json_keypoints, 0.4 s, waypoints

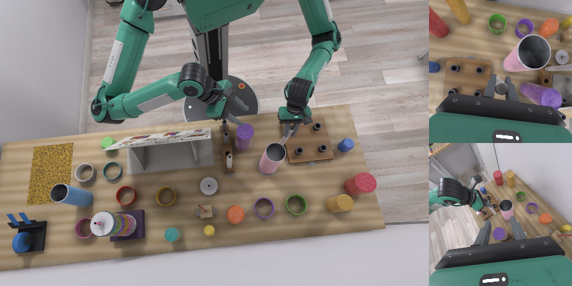R 510 -131 1220, 44 54 -72, 73 -68 -6, 43. L 574 63 1003, 39 -17 -90, -37 -93 2, 20. Base. Camera 811 -320 1975, -31 9 -95, 40 92 -4
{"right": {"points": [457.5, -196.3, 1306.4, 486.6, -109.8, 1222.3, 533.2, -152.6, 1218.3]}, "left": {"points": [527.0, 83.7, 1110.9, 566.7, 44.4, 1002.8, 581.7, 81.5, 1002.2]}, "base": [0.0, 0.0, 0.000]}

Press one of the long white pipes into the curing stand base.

{"right": {"points": [523.7, -203.1, 1196.7, 543.2, -151.4, 1085.5, 578.0, -204.4, 1085.1]}, "left": {"points": [564.5, 212.6, 1108.1, 615.4, 200.3, 999.6, 615.8, 220.3, 999.4]}, "base": [-0.1, -0.1, 0.000]}
